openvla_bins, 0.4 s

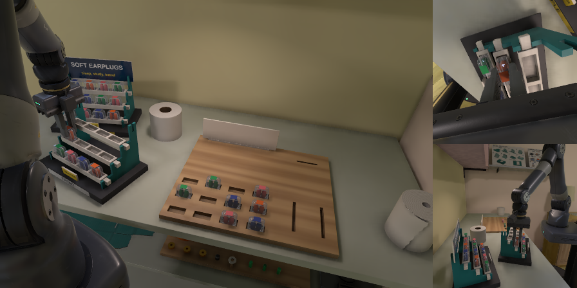R -410 -39 831, -5 81 58, 53 -47 71, 16. Base. Camera 1320, 5 -81 -58

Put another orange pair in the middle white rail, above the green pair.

128 132 131 128 128 128 32 128 128 128
